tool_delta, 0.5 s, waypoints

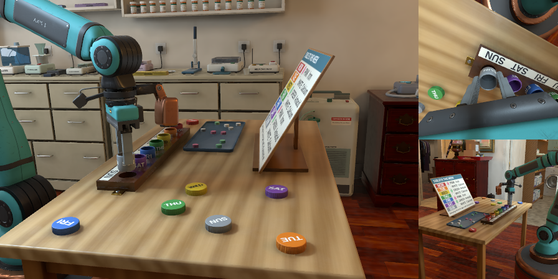R -198 264 844, 0 100 0, -44 0 90, 38. Camera 1091, -1 26 96, 100 3 0

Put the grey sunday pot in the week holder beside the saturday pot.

R500500517500500500463
